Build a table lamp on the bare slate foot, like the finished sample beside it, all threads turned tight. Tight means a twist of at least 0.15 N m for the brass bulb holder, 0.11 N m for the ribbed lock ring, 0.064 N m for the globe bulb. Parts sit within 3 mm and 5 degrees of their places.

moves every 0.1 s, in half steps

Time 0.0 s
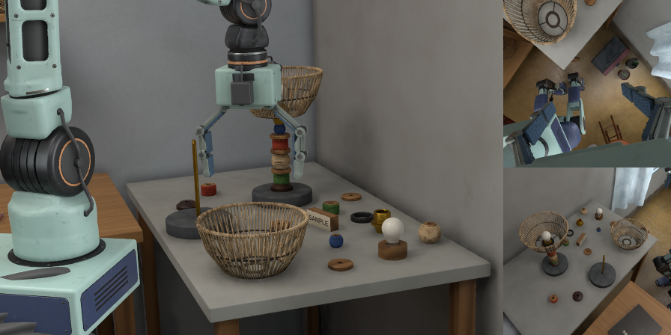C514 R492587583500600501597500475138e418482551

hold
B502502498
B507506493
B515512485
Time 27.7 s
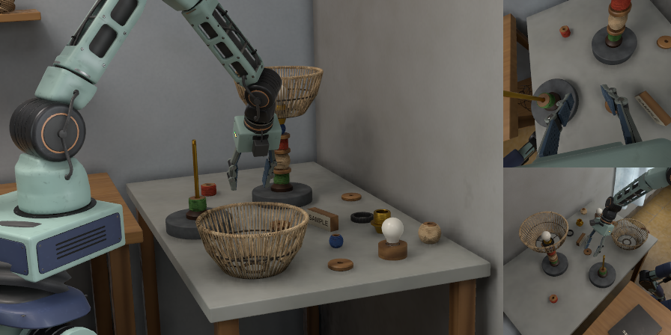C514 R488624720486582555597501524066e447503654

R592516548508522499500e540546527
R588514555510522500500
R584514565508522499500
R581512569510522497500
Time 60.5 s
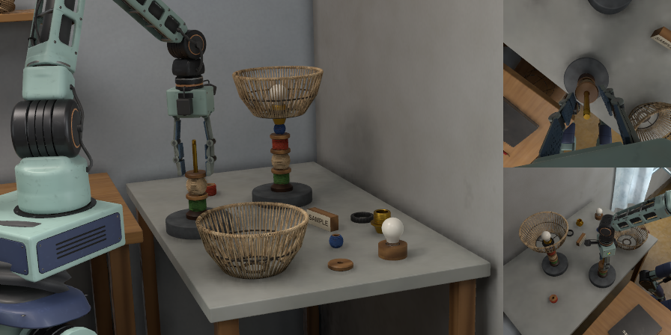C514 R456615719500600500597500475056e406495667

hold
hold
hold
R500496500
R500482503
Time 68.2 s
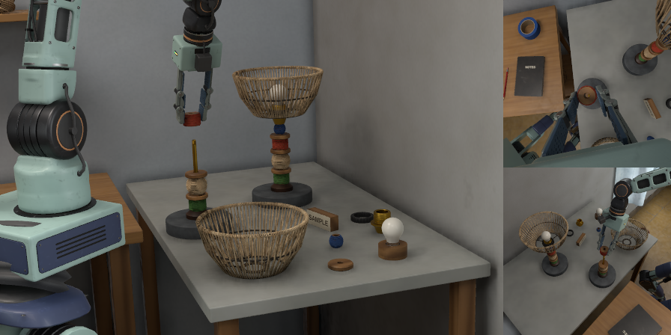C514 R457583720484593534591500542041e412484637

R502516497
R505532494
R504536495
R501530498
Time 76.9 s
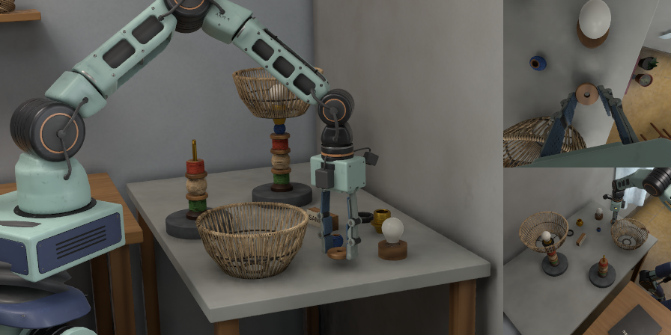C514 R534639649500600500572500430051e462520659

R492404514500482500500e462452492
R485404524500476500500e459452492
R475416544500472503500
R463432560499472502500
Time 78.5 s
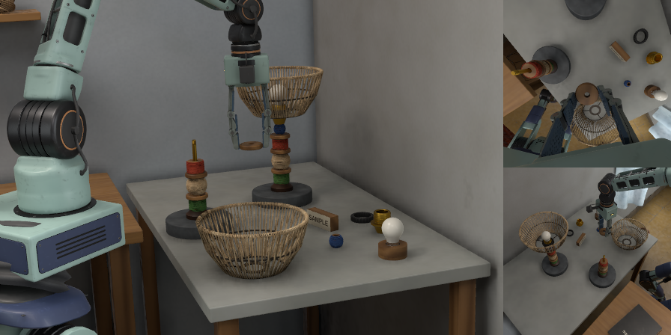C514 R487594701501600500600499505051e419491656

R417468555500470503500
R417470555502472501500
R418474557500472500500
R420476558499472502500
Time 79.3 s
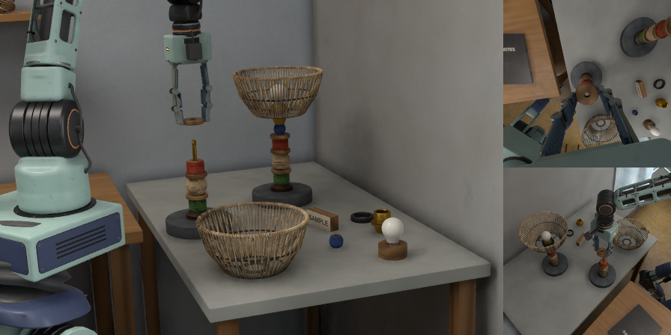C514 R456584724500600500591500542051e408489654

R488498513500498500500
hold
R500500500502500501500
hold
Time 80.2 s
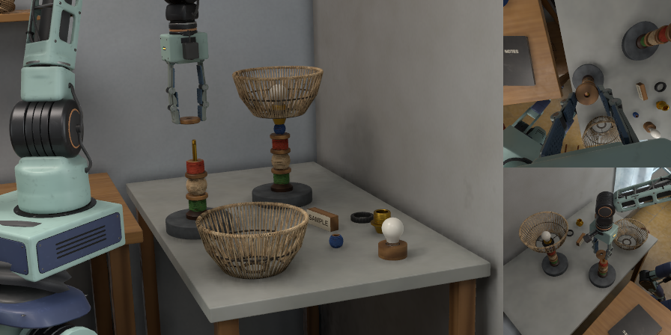C514 R454585724500600500591500542051e408489655

R513522469
R508524479
R504528488
R502526497
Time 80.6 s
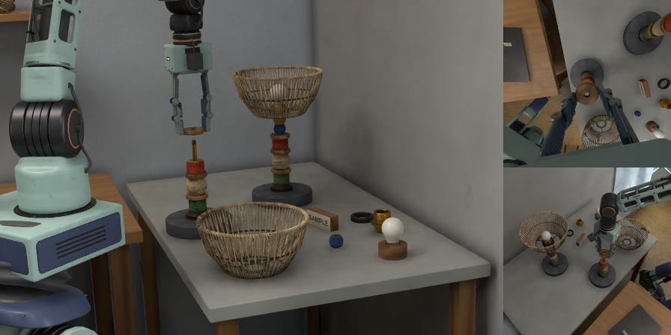C514 R457590719500600501591500542051e409488653

R500522500
R499516502
R500512500
R500510500
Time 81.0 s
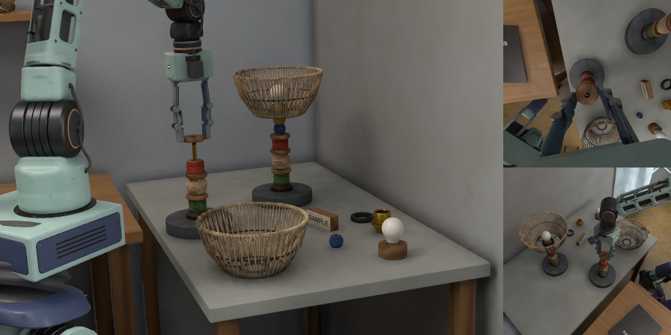C514 R457594719500600500591500542051e409489655

hold
hold
hold
R500514500
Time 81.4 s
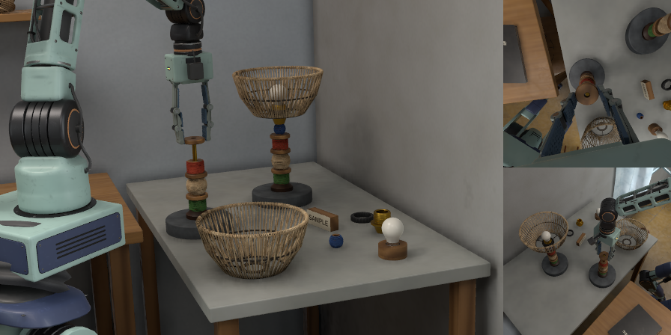C514 R457595719500600501591500542051e409489655

R500530500
R500542500
R500544500
R498536499
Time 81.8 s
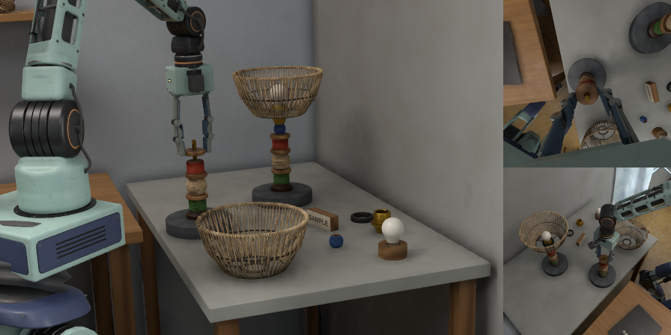C514 R457602720500600500591500542051e410491658

R500522500
R500510500
hold
hold
R500500500
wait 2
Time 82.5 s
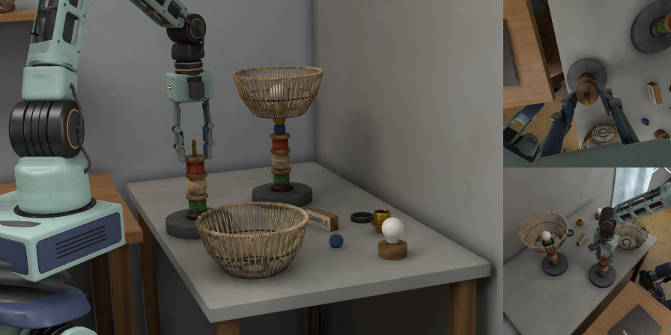C514 R457606720500600501591500542051e411491659

hold
R500500500500500500513
hold
hold
hold
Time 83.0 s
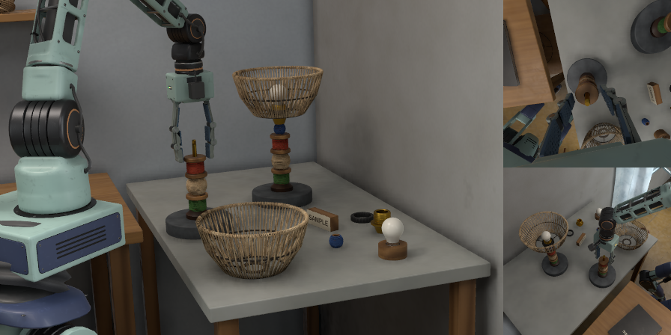C514 R457606720500600501591500542064e411491659

hold
hold
R500494500
R502482497
R511470486500502500482
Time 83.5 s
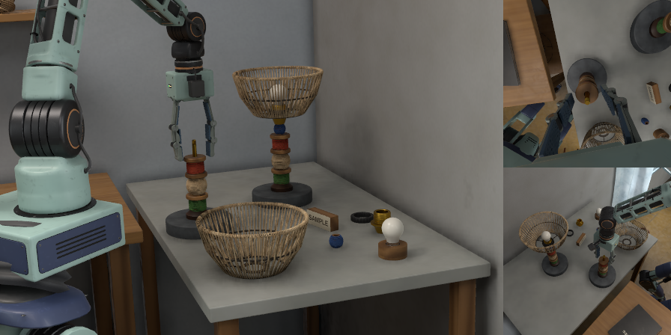C514 R457604719500600501591500542064e411491658

R533466462500510500500
R551472441500516500500
R562482426500520500500
R567488423498522499500
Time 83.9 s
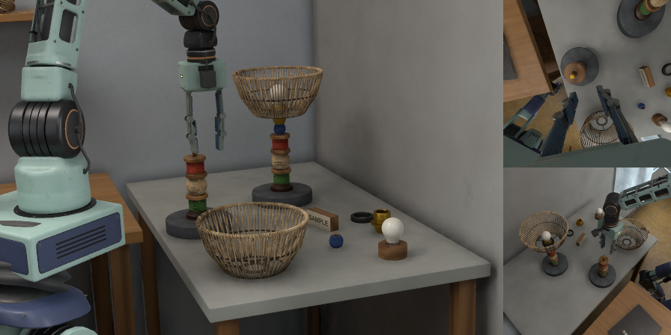C514 R467598708500600501595500532046e412488651

R569492424498520499500
R572500426499520502500
R575510431499522502500
R582522439498520499500
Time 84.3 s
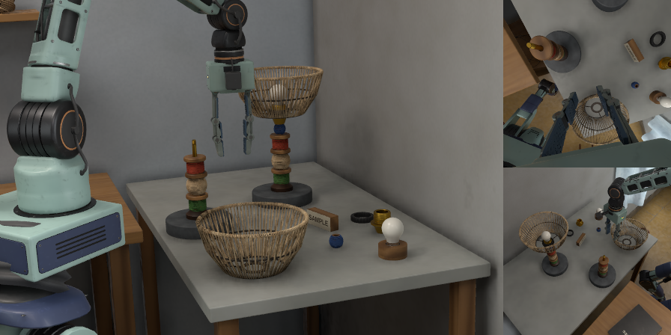C514 R483598692499600501599501517046e418488649

R584532450498520499500e542522534
R586542461498522499500e551532542
R583552475498520499500e560540544
R583558482501520498500e565548540
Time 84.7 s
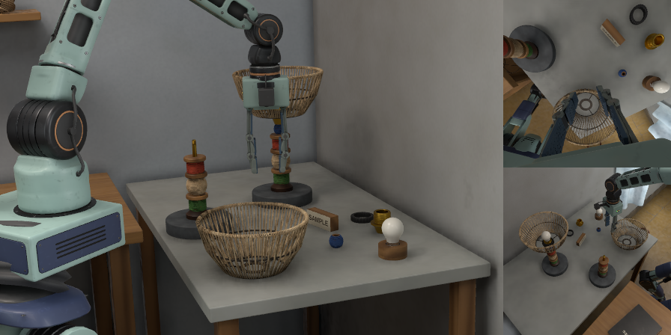C514 R501607683499600500600501501046e429495657

R583562489501522498500e567552537
R582564491500520497500
R580564492500520497500
R578562493500520497500
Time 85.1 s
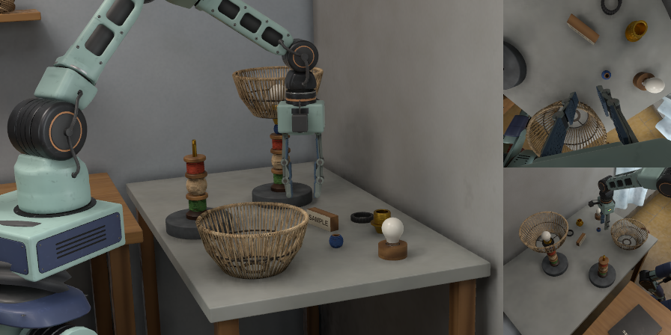C514 R517619681499600500599501487046e445508665

R571556495501518498500
R560548497501516498500
R542532496
R526518499
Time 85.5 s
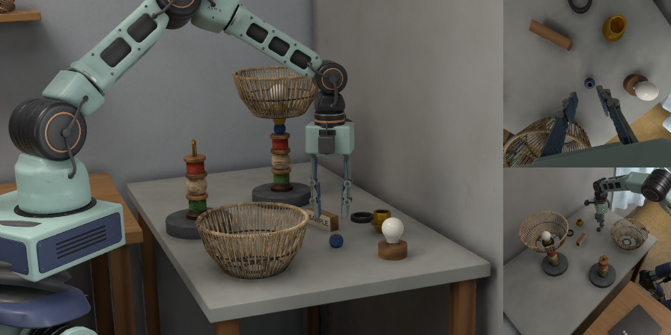C514 R532631679499600500597501475046e457520667

hold
hold
hold
R500500500
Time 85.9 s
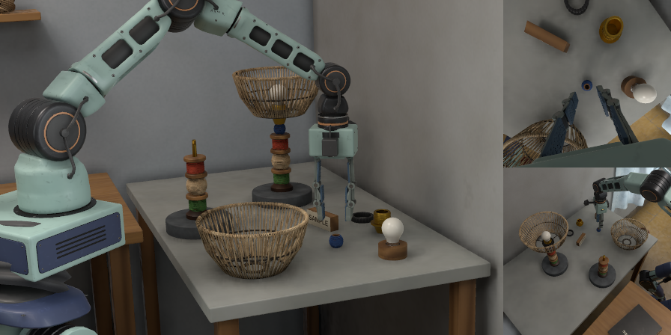C514 R534632679500600500597500475046e458521667

hold
R500500500500502500500
hold
hold
R502518501
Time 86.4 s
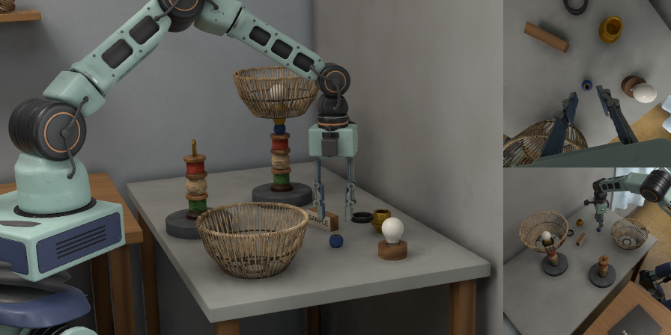C514 R534632679500600500597500474046e458521667

R502538501
R500554503
R500558503
R500548503e511528513
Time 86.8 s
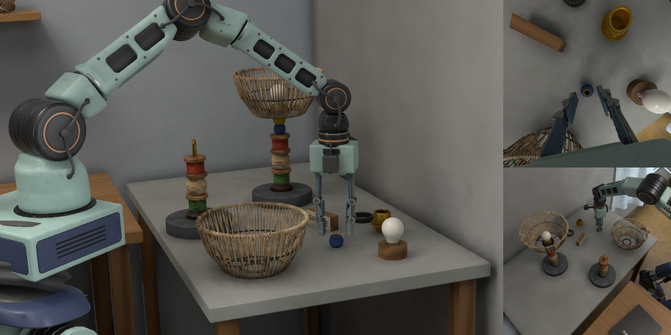C514 R534643680500600500597500474046e461526668

R502532501
R500514500
hold
hold
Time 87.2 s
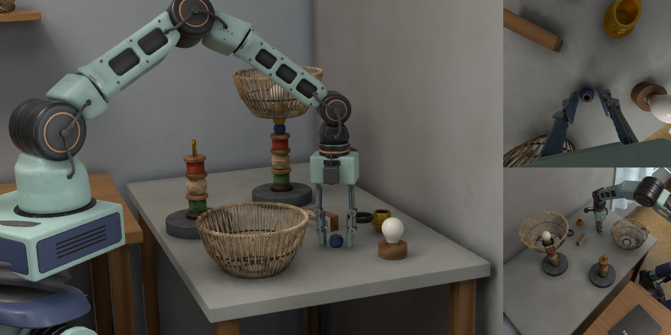C514 R534647680500600500597500474046e462529669

R499500502500498500478
hold
R500500500
hold
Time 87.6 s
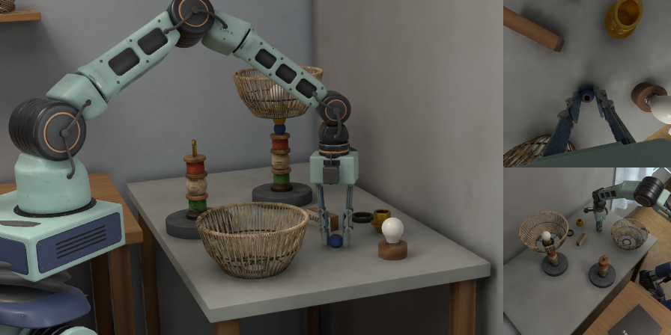C514 R534647680500600500597500475031e462529669

hold
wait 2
R500500500500500500490
hold
hold
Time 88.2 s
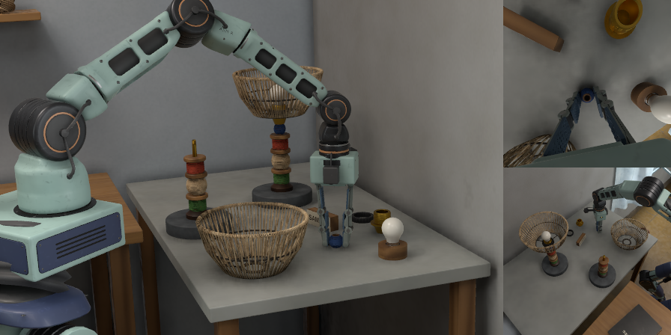C514 R534647680500600500597500475030e462529669

hold
hold
R499480502
R495458504
R476438512500496500500
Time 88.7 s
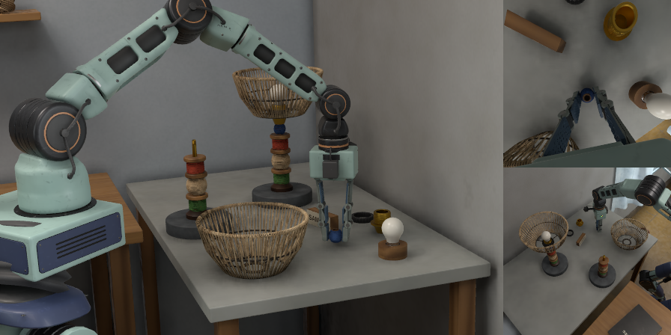C514 R534643681500600500597500475030e460526669

R458428524500492500500
R442422532498492499500
R433424537499490502500
R429428539499490502500
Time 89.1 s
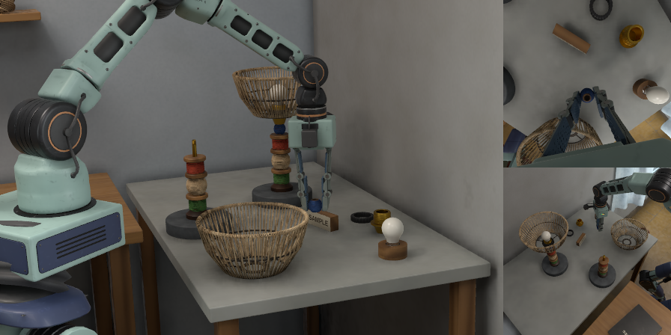C514 R522626687501600500598499481030e448512668

R429432539499490502500e432450497
R428432541499490502500e433454493
R426432540499490502500e435458487
R426436540500490503500e439460482
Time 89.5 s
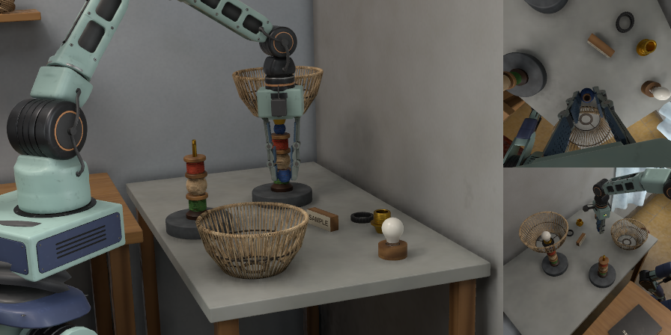C514 R506611695501600500599499489030e432502666

R424440543500490503500
R421444543499490502500
R417448545500488500500
R416452547500488500500
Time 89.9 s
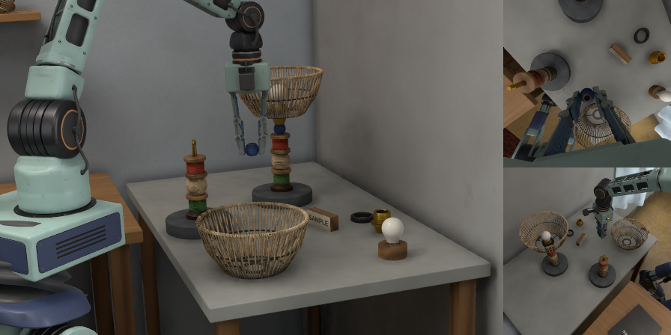C514 R488598705501600500600499497030e420494661

R416456547499490502500
R413458550500490503500
R414460549502490501500
R418464544500490500500
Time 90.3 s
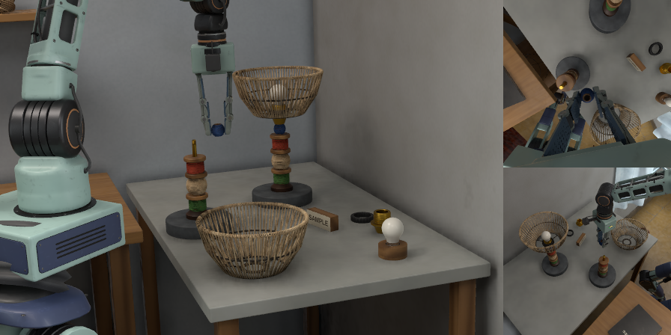C514 R469589715501600500600499505030e411489656

R429470539499492502500
R449478529
R467486518502498501500
R484494508502498501500
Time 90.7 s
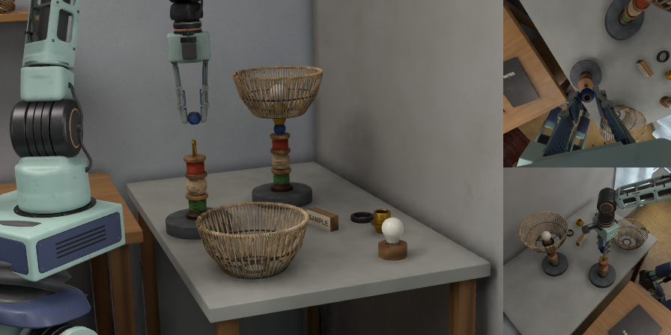C514 R457584722501600500600499509030e407488654

hold
hold
R500500500
hold
hold
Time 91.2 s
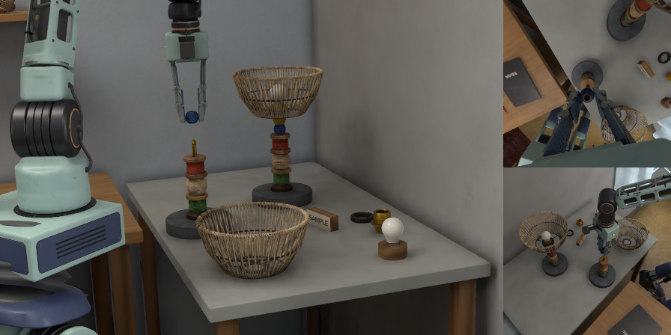C514 R456583722500600500600500509030e407488654

hold
R502520491
R502538484
R502540487e497504508
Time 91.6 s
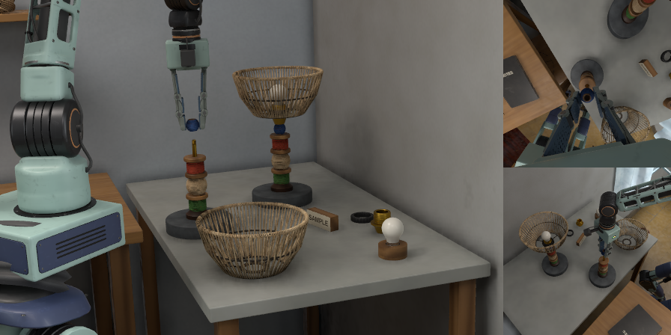C514 R456589720500600500600500509030e407488654

R499532494
R498524499
R500516500
R502510501
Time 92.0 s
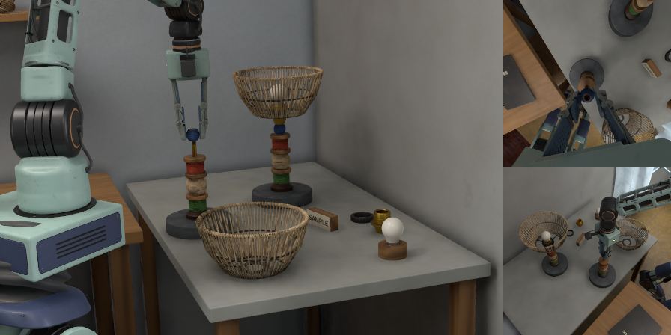C514 R456593720500600500600500509030e407489656

R500508500
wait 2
R500500500
hold
R500504500
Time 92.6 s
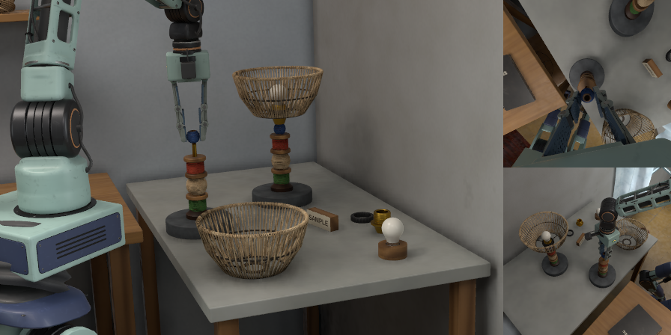C514 R456594720500600500600500509030e407489656

R501522498
R501538498
R500540500
R500534500
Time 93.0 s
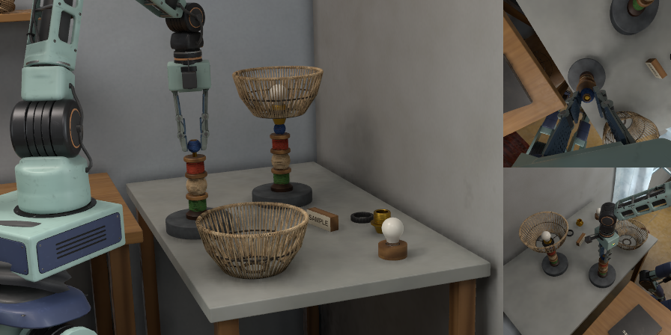C514 R457601720500600500600500509030e408491659

R500518500
hold
hold
R497502500500500500514
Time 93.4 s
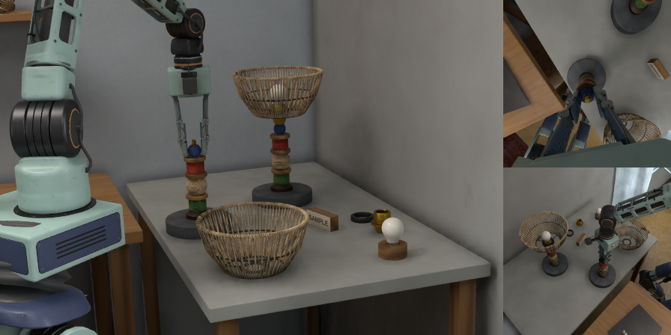C514 R457603720500600500600500509030e408491660

hold
hold
hold
hold
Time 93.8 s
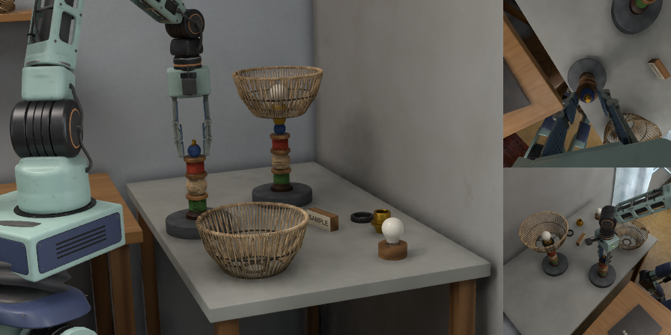C514 R456603720500600500600500509044e408491659

hold
R502490501
R502474501
R506456499500502500500
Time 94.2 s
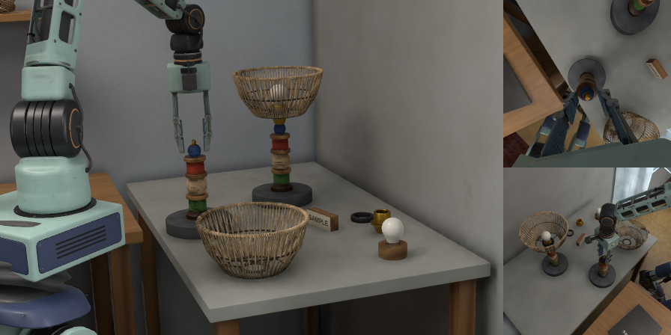C514 R457599720500600500600500509044e408491658

R514442498502504501500
R536442492503508500513
R562454486506516499500
R585472483509520502500
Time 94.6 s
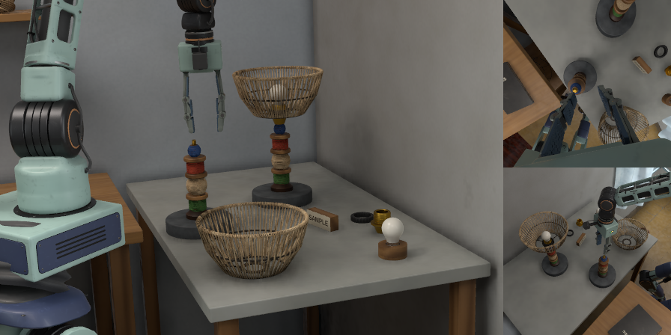C514 R466588718501600504600499500057e409489654

R599486481510522500500
R600494479510522500500e531512518
R603498479511522498500
R601506480510522497500
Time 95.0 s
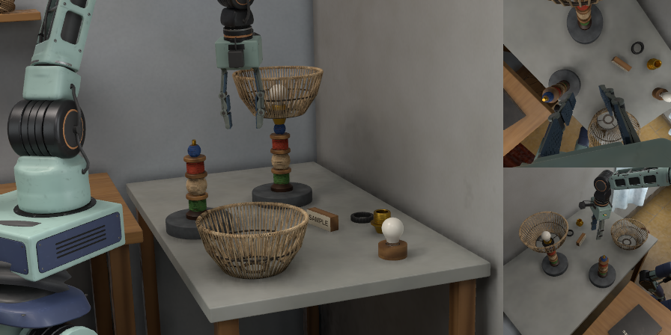C514 R489587713502599511599500483057e417491658

R603512479510524497500
R600518479510524497500
R598528478509524494500
R593538482509522494500
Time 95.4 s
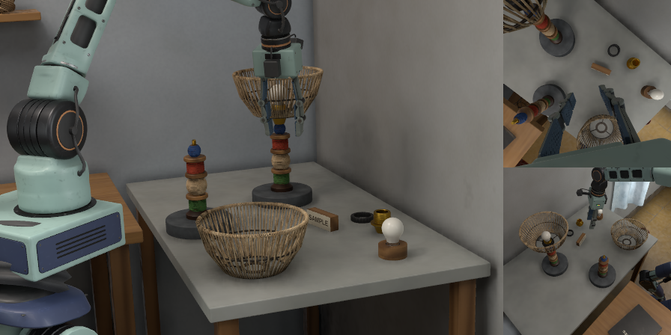C514 R508591709505598517595500468057e429497662

R590544482509522494500
R589552481509522494500
R585558483509522494500e550540517
R582562483510524493500e548542516
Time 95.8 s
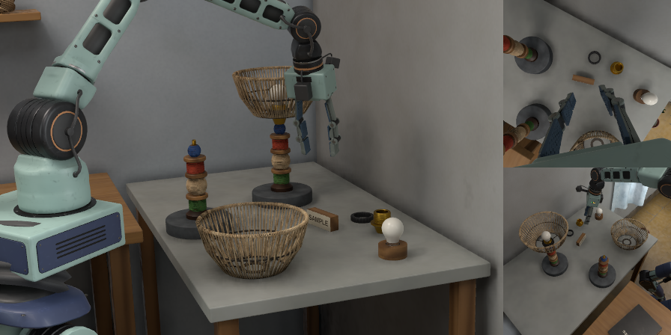C514 R528602705511597522588501453057e441505665

R582564483509524492500
R583564482509524492500
R581562485509522492500
R578560485509522492500
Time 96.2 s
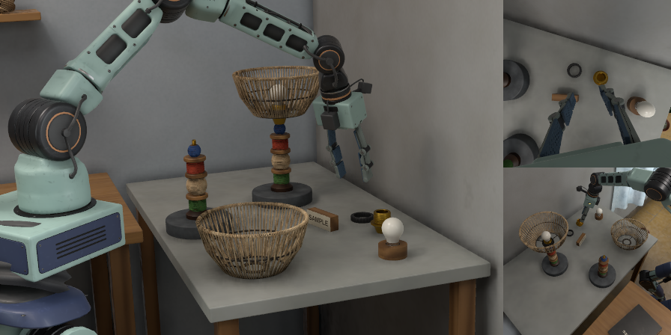C514 R548617701521594526577500436057e453516667

R569554487506520492500
R556542489505514494500
R536530495504508495500
R521516498
